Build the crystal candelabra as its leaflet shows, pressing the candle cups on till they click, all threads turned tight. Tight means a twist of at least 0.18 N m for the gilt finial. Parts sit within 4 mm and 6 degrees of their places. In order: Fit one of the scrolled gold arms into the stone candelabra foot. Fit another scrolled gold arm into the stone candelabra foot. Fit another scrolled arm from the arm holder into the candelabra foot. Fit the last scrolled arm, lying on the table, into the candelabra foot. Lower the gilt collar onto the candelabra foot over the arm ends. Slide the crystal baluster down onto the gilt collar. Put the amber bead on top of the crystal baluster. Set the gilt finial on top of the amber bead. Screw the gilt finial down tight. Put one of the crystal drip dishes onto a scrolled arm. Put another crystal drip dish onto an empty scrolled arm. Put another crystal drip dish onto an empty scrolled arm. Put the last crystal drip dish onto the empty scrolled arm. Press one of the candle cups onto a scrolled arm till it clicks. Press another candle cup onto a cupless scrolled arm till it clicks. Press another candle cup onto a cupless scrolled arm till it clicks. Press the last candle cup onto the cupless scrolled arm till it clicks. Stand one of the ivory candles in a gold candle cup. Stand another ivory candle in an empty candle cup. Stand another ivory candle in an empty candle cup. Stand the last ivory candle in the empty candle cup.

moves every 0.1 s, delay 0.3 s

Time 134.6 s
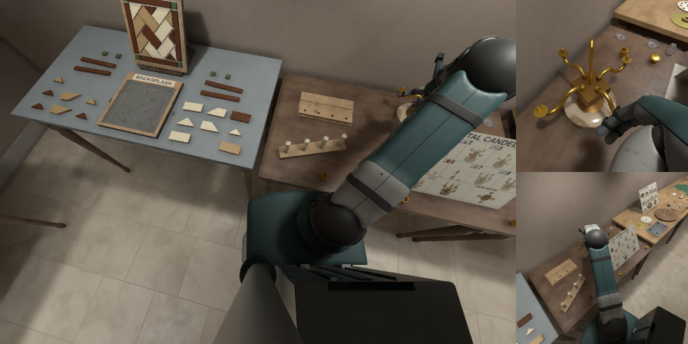C569 R652663389468583545591540489069t515504624i524589626m506589626e590560313 E500569

R487486486486469502500
R487485486487468503500
R488486486488469503500
R487486486490469504500
R486486486490468505500
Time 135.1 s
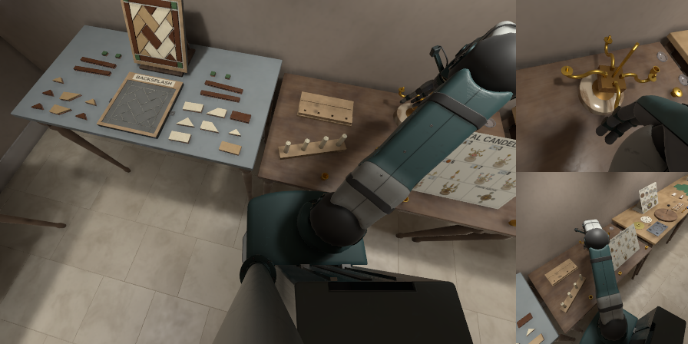C569 R646655380456590503587542525069t515504624i524589626m506589626e589558312 E500569

R486486486491468506500
R486486485491468507500
R485484483493471507500
R484483481494476507500
R485485482496484505500
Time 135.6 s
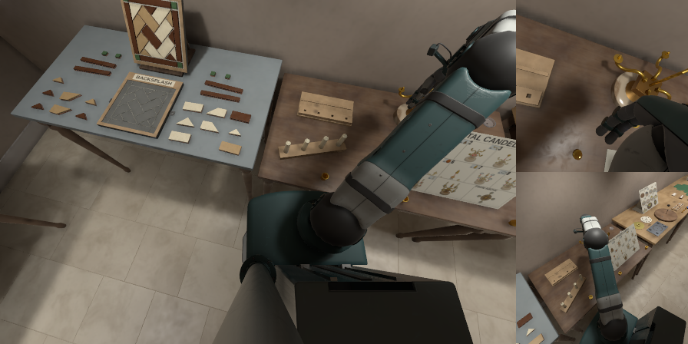C569 R639647370462582457554557562069t515505624i524589626m506589626e588557312 E500569

R489488486498492502500
R494493492
hold
hold
hold
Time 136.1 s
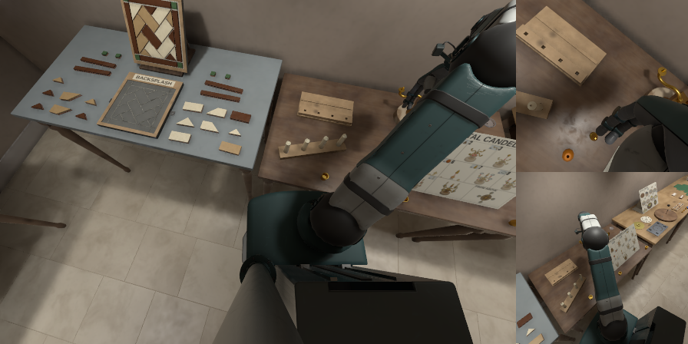C569 R632639361474574438524567571069t515505624i524589626m506589626e584552310 E500569

R500500500500500500500
B498500495
B495500485
B491500472
R501500498 B487500461
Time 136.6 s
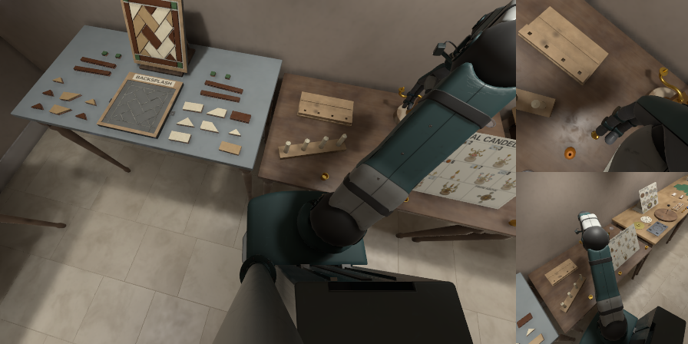C569 R631638360475574438523567571069t515505624i524589626m506589626e584552309 E500569

R501500498 B483501452
B480501444
R501499499 B477501437
R501500499 B475502430
B474502424
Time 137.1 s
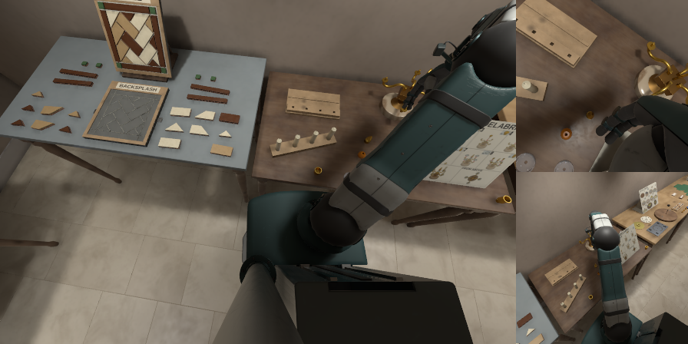C569 R631638360475574438522567571069t515505624i524589626m506589626e585552307 E500569

B473502423
B472502422
B472502421
B472502422
B473502425
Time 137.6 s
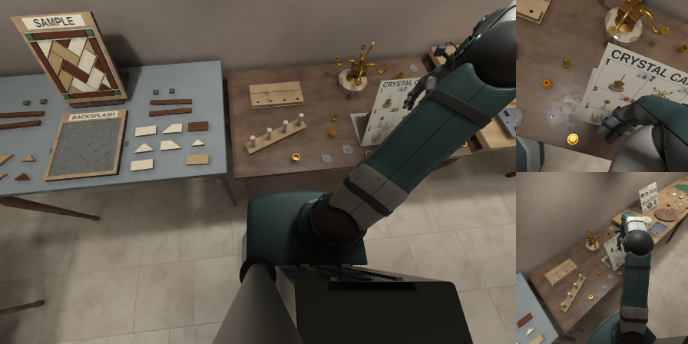C569 R632638359475574438523567571069t515505624i524589626m506589626e584552309 E500569

B475502429
B478502435
B480502443
B483501452
B486501462
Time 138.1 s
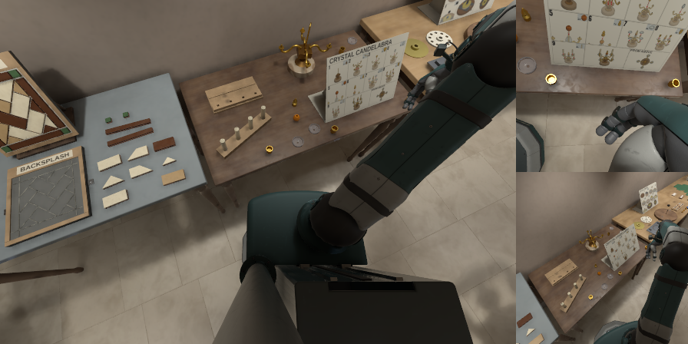C569 R632638359475574438523567571069t515505624i524589626m506589626e585552307 E500569

R498500502 B489501471
B493501481
B498501492
R499500501 B505501495
B513500490
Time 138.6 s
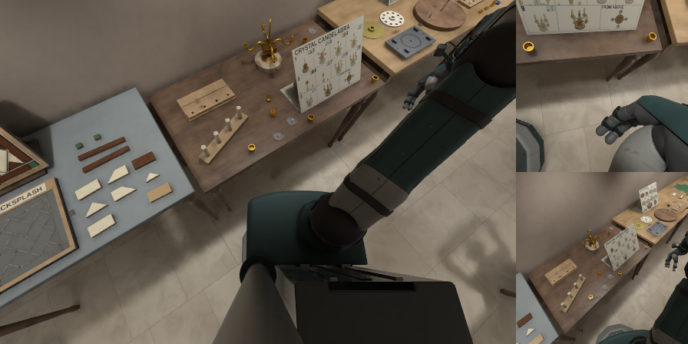C569 R631638360475574438523567571069t515505624i524589626m506589626e584552309 E500569

B523500481
B532500473
B541499466
R501500501 B548498459
B554498456
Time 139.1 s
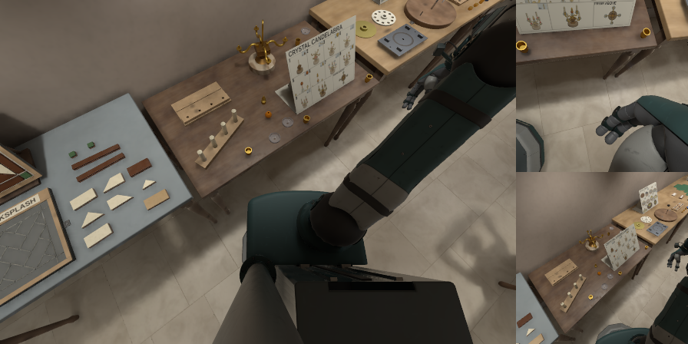C569 R631638360475574438523567571069t515505624i524589626m506589626e584551309 E500569

B560497453
R500501501 B564497449
B568496447
B570496447
B571496447
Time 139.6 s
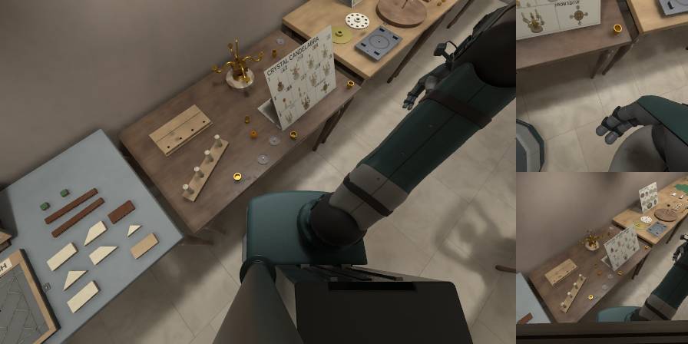C569 R631638360475574438523567571069t515505624i524589626m506589626e584552309 E500569

B570496448
B568496449
B564497452
B559497457
B554497460
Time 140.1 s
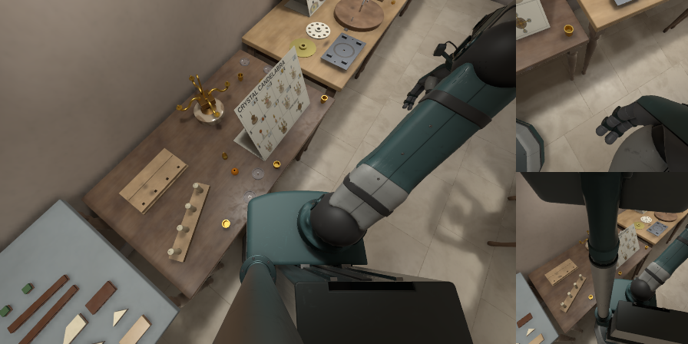C569 R632638360475574438523567571069t515505624i524589626m506589626e584552309 E500569

B547498466
B540498473
B532499478
R499499499 B522499485
R499499500 B512499492
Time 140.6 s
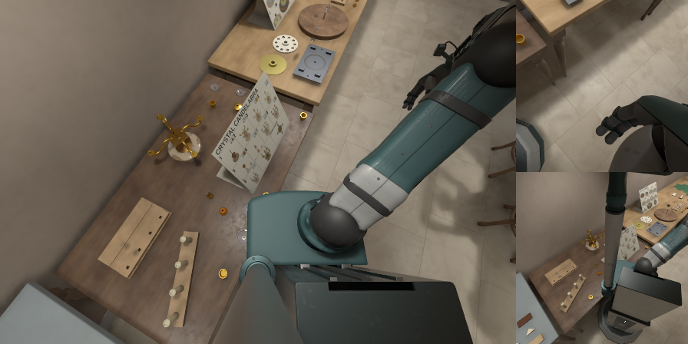C569 R631638359475574438523567571069t515505624i524589626m506589626e584552308 E500569

R499499499 B504499498
B502499505
B504499514
B507499523
B509499533
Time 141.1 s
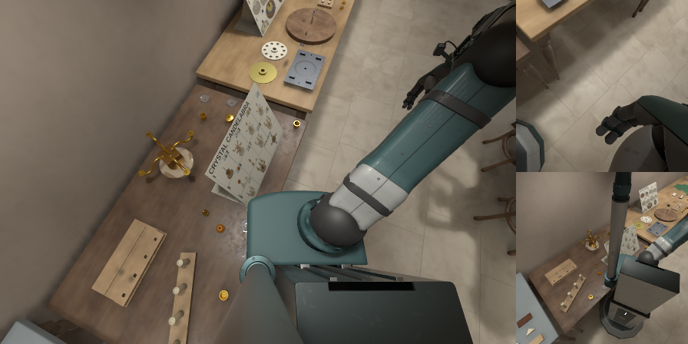C569 R631638360475574438523567571069t515505624i524589626m506589626e584552309 E500569

R499500501 B511500542
B514500551
R499500501 B516500558
B518500564
R499500500 B519501571
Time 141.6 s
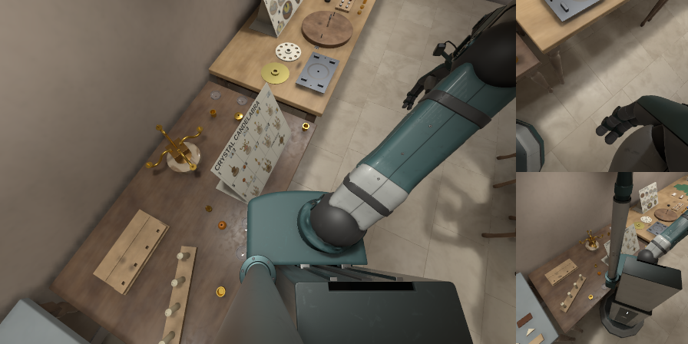C569 R631638360475574438523567571069t515505624i524589626m506589626e583552310 E500569

B521501577
R499500501 B522501582
B523501585
B523502588
R499499499500499500500 B524502589
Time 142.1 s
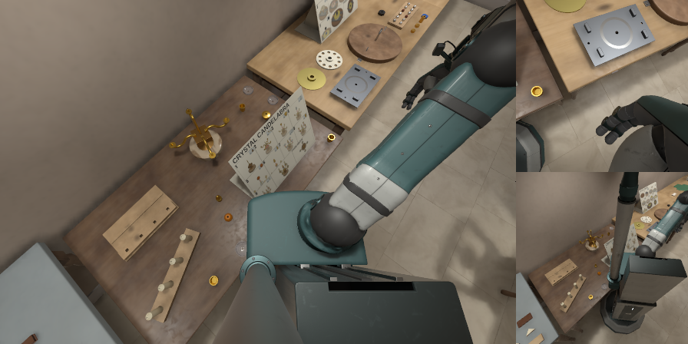C569 R631638360475574438523567571069t515505624i524589626m506589626e584552309 E500569

B524502589
B524502587
R500500500 B524502586
B523502584
B522502581
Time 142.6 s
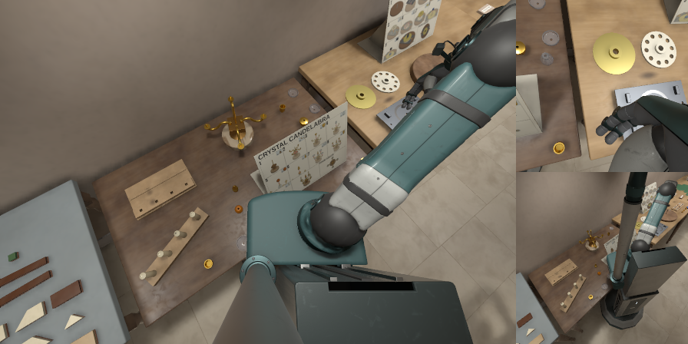C569 R631638360475574438522567571069t515505624i524589626m506589626e584552309 E500569

B521502575
B520502569
B517501562
R501500499 B515501555
B513501548
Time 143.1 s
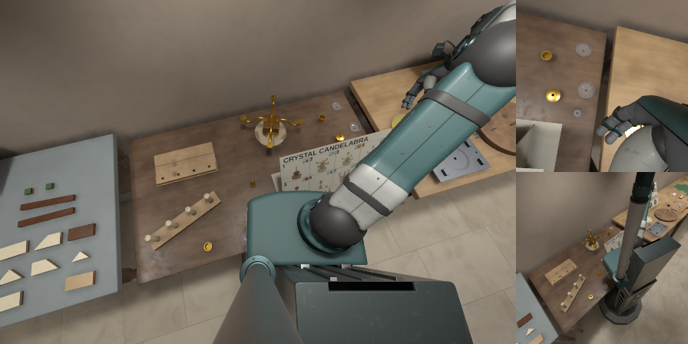C569 R631638360475574438522567571069t515505624i524589626m506589626e584552309 E500569

B511501539
R500500499500501500500 B509501530
B507501521
R501499499 B504501512
R502500499
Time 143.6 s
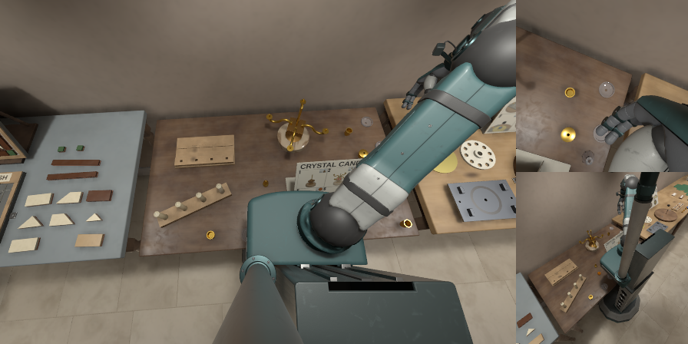C569 R631638360475574438522567571069t515505624i524589626m506589626e583552310 E500569

hold
hold
hold
hold
B500500500
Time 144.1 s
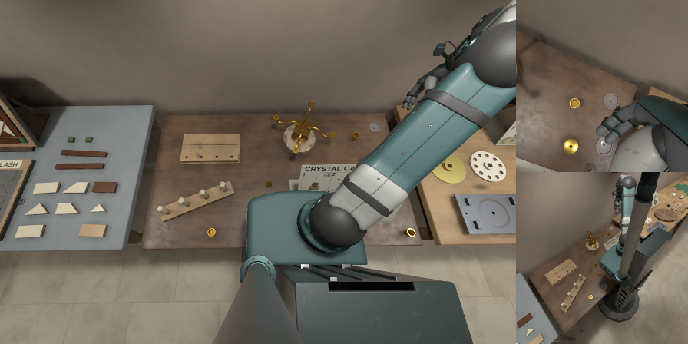C569 R631638360475574438522567571069t515505624i524589626m506589626e584552309 E500569

Rt500497500i498504500m500492498
Rt500492500i496509500m499476488
Rt500487499i493514499m499459466
Rt500486499i493512498m500465458
Ri495507498m501479463
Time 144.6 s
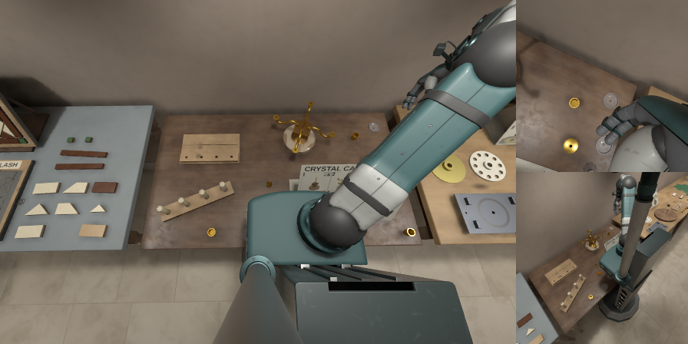C569 R631638360475574438522567571069t515504624i524590626m506588625e584552309 E500569

hold
Rm501498491
hold
Rm500500498
hold
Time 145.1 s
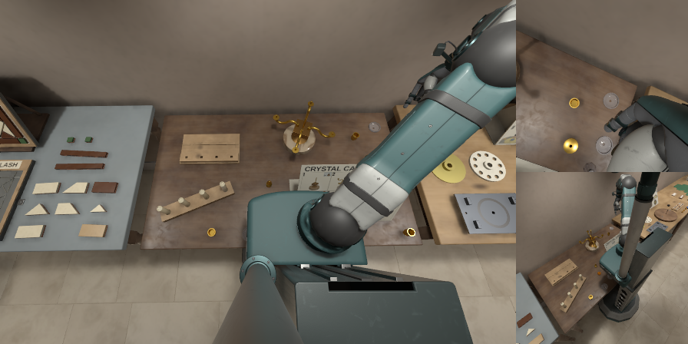C569 R631638360475574438522567571070t515488623i515604624m506543577e584552309 E500569

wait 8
R500509498500498501500t500511501i500492501
R499518496499495502500t500516501i500487501
R498525494498487504500
R498528494497479507500t500505500i500494499
R497529494496474509500t500504500i500503499
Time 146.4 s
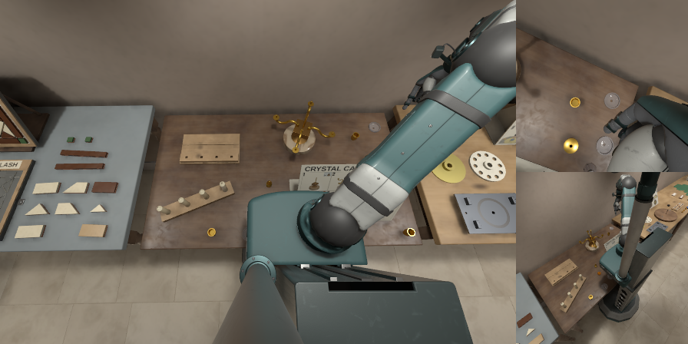C569 R631639360475574437521567571068t515490624i515602625m506543574e584552309 E500569

R497529494496471511500t500501500i500499500
R497528494497470512500
R497528494498470513500
R497529493499471513500
R497529493499471514500
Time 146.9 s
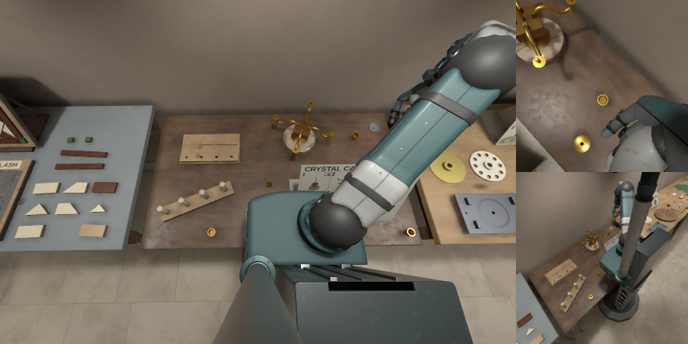C569 R631654356492568427484571568048t515504624i515592626m506543574e588561315 E500569

R497528493500472516500
R498528493500472516500
R498528493501473517500
R497528493502473518500
R498527493503474519500
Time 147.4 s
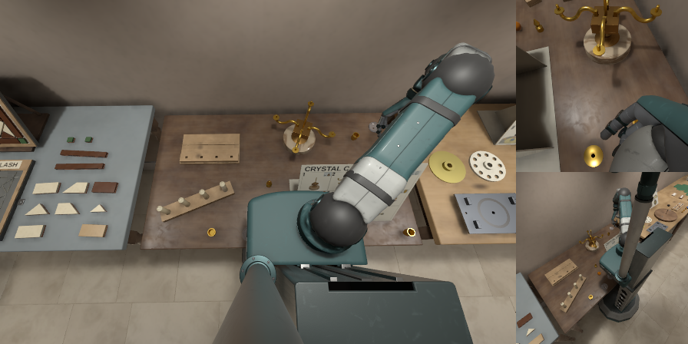C569 R630671352516568429431560541047t515504624i515589626m506543574e593573321 E500569

R498528493503475520500
R499528493504476520500
R499529493505477521500
R499529494505479520500
R499529495505483517500
